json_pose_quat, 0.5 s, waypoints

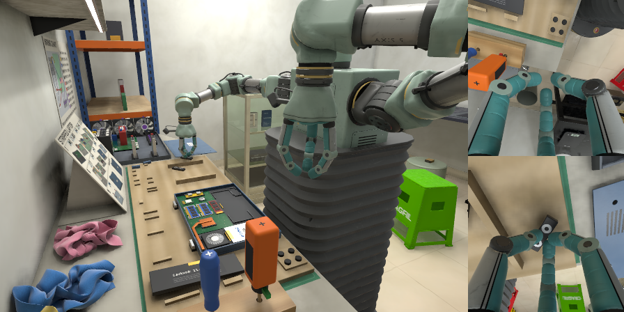R 381 -545 43, 1 0 -100, -72 -69 0, 6, tips 0 -14 147, 8 7 145, -4 7 146. L 347 291 277, 0 0 -100, -72 -70 0, 16, tips 0 16 147, 14 -8 147, -14 -8 147. Base. Camera 651 671 467, -37 -87 -33, -92 39 0
{"right": {"position": [0.381, -0.545, 0.043], "rotation": [0.000, -0.920, 0.391, -0.003], "gripper": 0.006, "thumb": [0.000, -0.014, 0.147], "index": [0.008, 0.007, 0.145], "middle": [-0.004, 0.007, 0.146]}, "left": {"position": [0.347, 0.291, 0.277], "rotation": [0.001, -0.921, 0.389, 0.002], "gripper": 0.016, "thumb": [0.000, 0.016, 0.147], "index": [0.014, -0.008, 0.147], "middle": [-0.014, -0.008, 0.147]}, "base": [0.000, 0.000, 0.000]}

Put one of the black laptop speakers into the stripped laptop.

{"right": {"position": [0.379, -0.533, 0.061], "rotation": [0.000, -0.929, 0.371, -0.002], "gripper": 0.000, "thumb": [0.000, -0.001, 0.141], "index": [-0.001, -0.001, 0.138], "middle": [0.006, -0.003, 0.137]}, "left": {"position": [0.347, 0.292, 0.277], "rotation": [0.000, -0.921, 0.389, 0.001], "index": [0.013, -0.008, 0.146], "middle": [-0.014, -0.008, 0.146]}}
